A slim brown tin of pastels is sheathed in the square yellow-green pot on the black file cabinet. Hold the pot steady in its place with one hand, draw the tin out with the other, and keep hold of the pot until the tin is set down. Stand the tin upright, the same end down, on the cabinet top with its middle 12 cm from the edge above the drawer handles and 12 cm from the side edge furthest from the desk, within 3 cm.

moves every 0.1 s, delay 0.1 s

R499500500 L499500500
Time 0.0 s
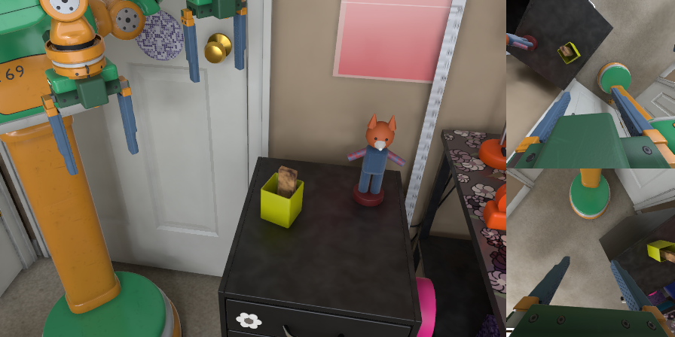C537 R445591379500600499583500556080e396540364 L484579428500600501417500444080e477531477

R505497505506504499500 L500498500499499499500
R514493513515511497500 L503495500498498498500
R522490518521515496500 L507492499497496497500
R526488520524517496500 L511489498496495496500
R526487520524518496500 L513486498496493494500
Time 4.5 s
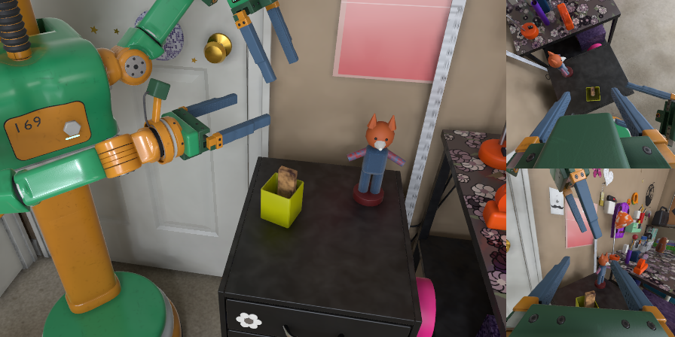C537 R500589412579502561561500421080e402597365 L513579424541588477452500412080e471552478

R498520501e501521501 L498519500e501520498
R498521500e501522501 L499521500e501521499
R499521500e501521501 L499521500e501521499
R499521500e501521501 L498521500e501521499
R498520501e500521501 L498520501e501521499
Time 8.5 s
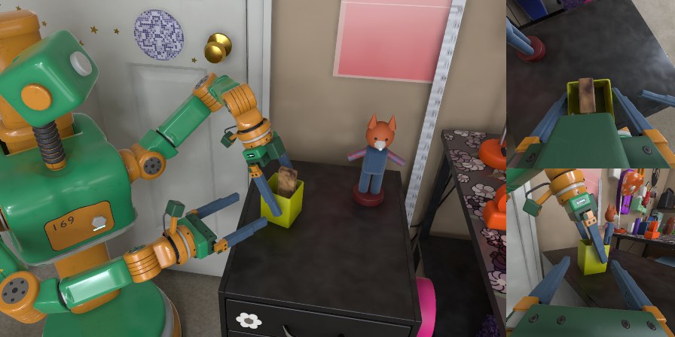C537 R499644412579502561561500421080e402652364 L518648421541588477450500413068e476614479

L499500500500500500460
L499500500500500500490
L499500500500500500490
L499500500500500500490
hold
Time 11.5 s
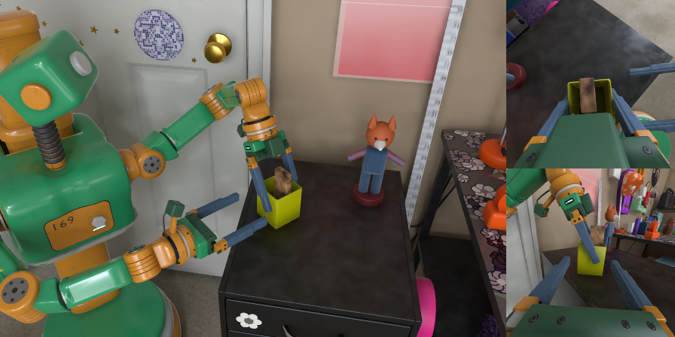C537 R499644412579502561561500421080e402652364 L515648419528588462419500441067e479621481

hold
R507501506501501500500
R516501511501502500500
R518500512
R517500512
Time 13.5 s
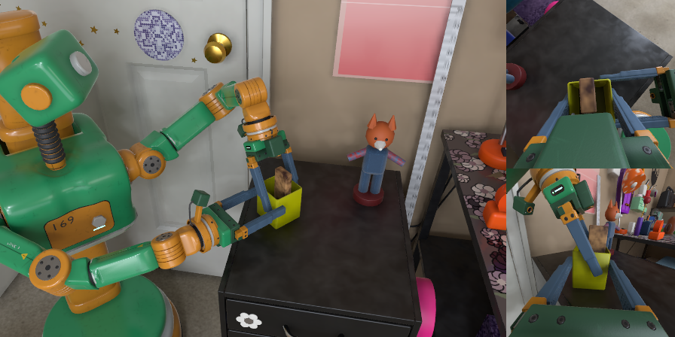C537 R510644419580501559559501420067e411652377 L515648419528588462419500441067e479621481

L499503500500500500513
hold
hold
hold
L499492500498500498500
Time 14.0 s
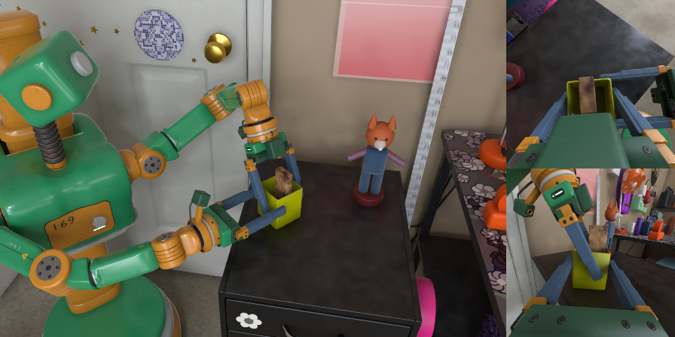C537 R510644419581501559559500419067e411652377 L515649419527588462419500441080e479622481

L501479498494500495500
L502471497490500493500
L501470496490499493500
R499500500 L501478497492499494500
L500490499
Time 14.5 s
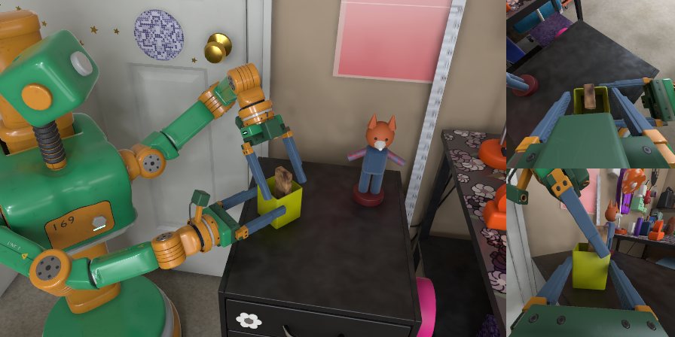C537 R510644419581501559559500419067e411652377 L516637418537578450420500441080e478622483

hold
hold
L499500500500500500460
L499500500500500500460
L499499500500500500460
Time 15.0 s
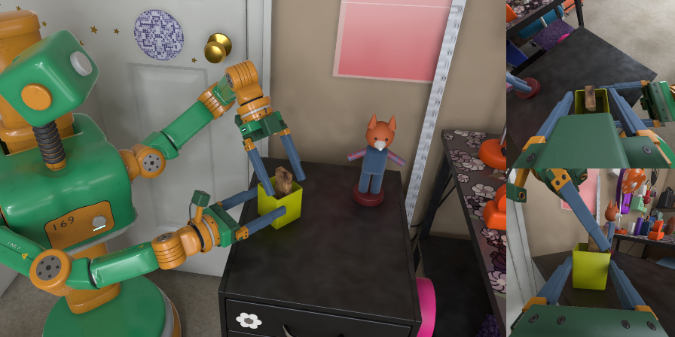C537 R510644419581501559559501419067e411652377 L516636417537578449420500441048e478622483

L499499500500500500460
L499500500500500500470
hold
hold
hold
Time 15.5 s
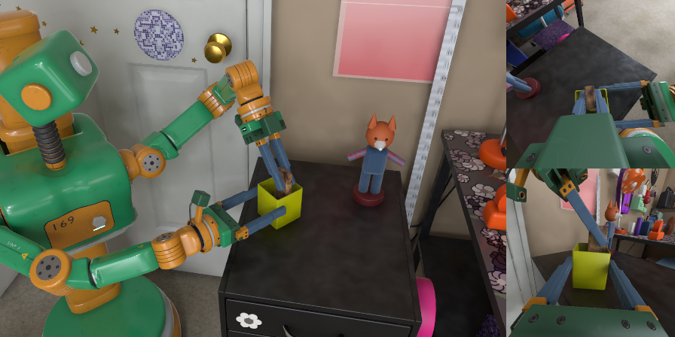C537 R510644419581501559559501419067e411652377 L516636417537578449420500441015e478622483

L500486501
L500471501
L499462500
L499459500
L499461499
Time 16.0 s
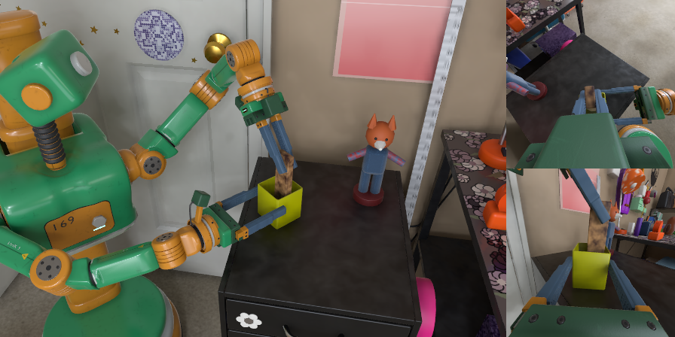C537 R510644419581501559559500419067e411652377 L517621418536579450419499441015e473609477

L499468499
L499480499
hold
hold
hold
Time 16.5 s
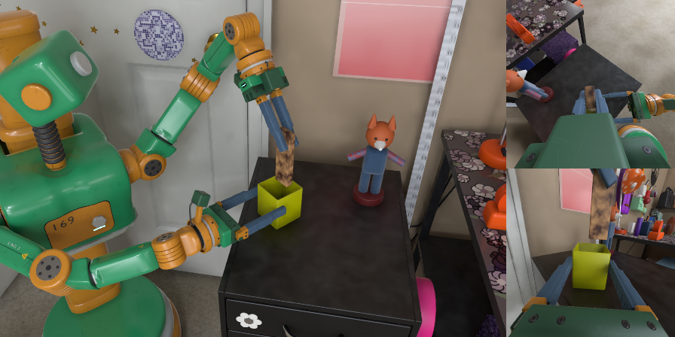C537 R510644419581501559559501419067e411652377 L517612417537578449419500441015e470604471

hold
L501499488
L504499474
L506500462500500499500
L506504458
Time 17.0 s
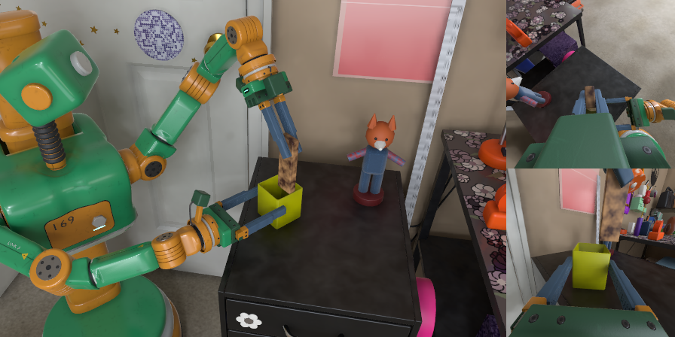C537 R510644419581501559559501419067e411652377 L518612407537578450420500441015e471601463

L505517464e510505485
L504529472e513511501
L502536482
L500537491
L498532496
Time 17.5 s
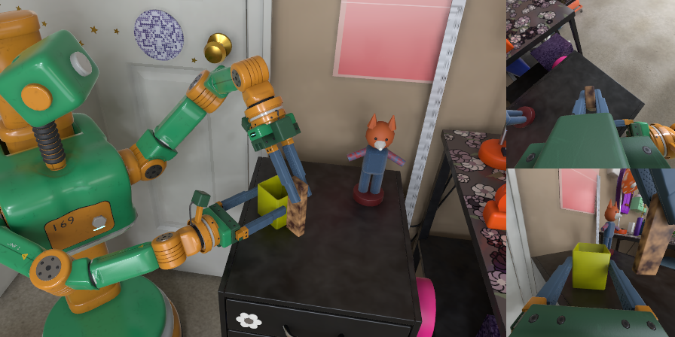C537 R510644419581501559559500419067e411652377 L521628394538578449420500440015e476606463

L498526499
L498519501
L498512501
L498506501
hold
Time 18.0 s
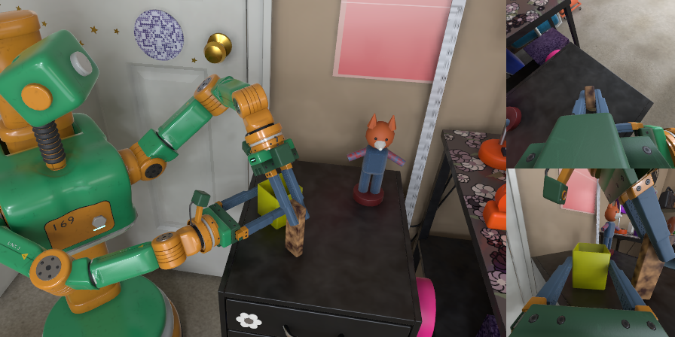C537 R510644419581501559559500419067e411652377 L521637393538577449420500441015e478610467

hold
L499503500500500501531
hold
L499500500
hold
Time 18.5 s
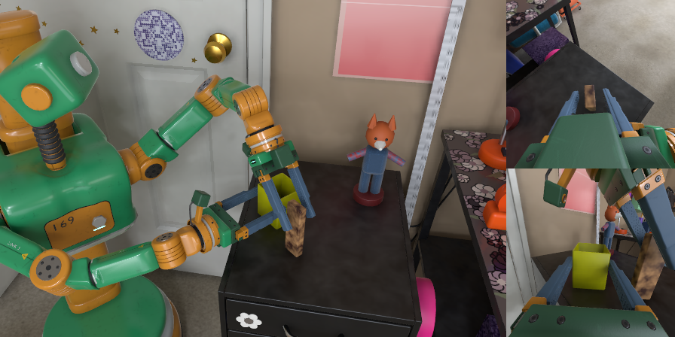C537 R510644419581501559559501419067e411652377 L521638393537578449420499441046e479610467

L498497501
L494490506
R498499500500500500513 L490481512500500500516
L486474517
R497499499 L485471519501500500524
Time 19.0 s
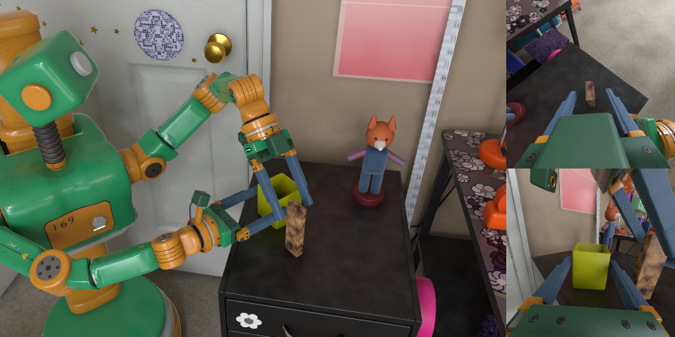C537 R510644419580501559559501420080e411652377 L517630398537577449420499441062e476608469

R490499494 L486473518
R482499488 L488478514
R475499483 L493487508
R471500481
R474500483
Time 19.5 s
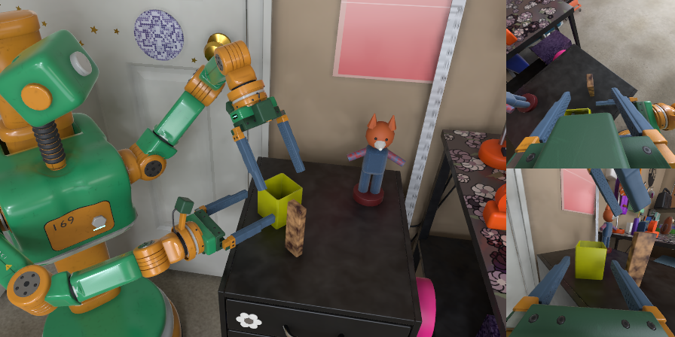C537 R500644412581501559559501419080e402652365 L513621404537578449419500441080e473606471

R479499487
R487499493
hold
hold
R499500501
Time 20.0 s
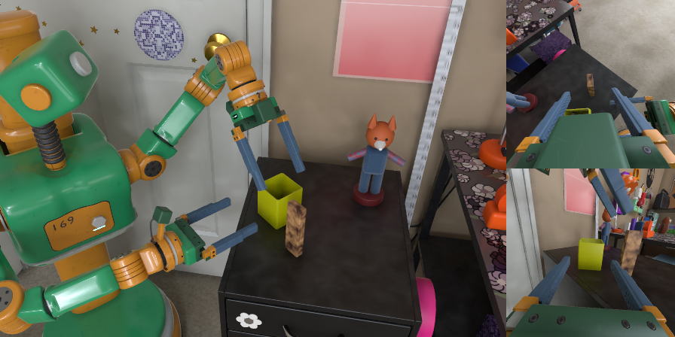C537 R495644408581501559559501419080e398653360 L513621404537578450420500441080e473606471

hold
hold
hold
R499500500
hold
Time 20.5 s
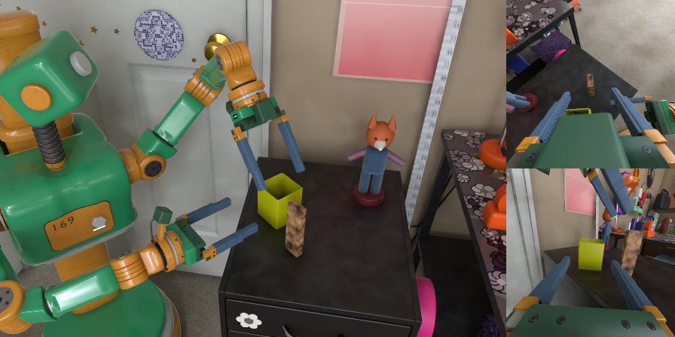C537 R495644408581501559559501419080e398653360 L513621404537578450420500441080e473606471

R499499500
hold
hold
R499500500
hold
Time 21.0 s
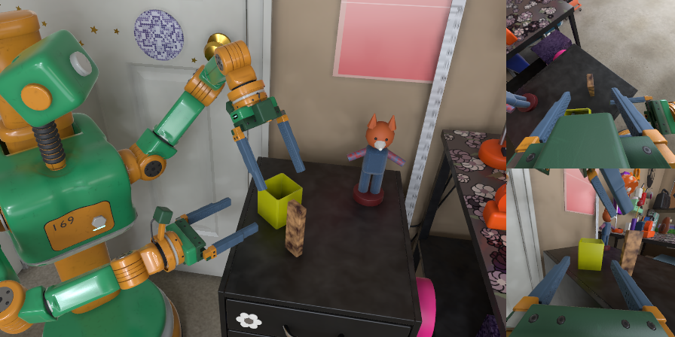C537 R495644408581501559559501419080e398653360 L513621404537578450420500441080e473606471

hold
hold
hold
hold
hold
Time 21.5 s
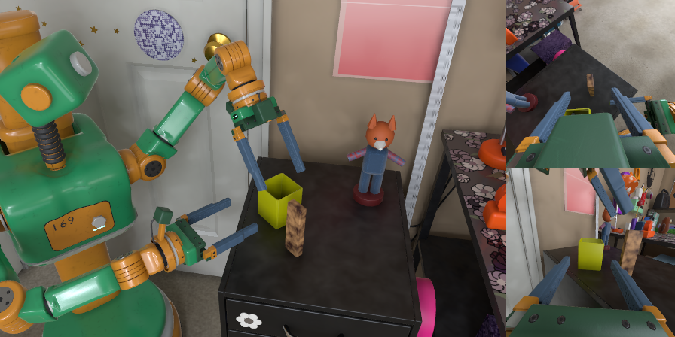C537 R495644408581501559559501419080e398653360 L513621404537578450420500441080e473606471

hold
hold
hold
hold
hold
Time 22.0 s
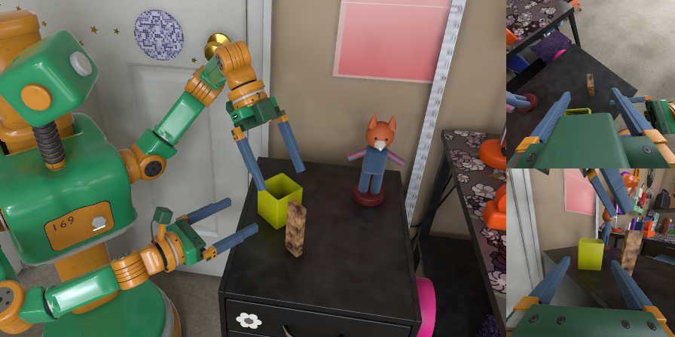C537 R495644408581501559559501419080e398653360 L513621404537578450420500441080e473606471

done
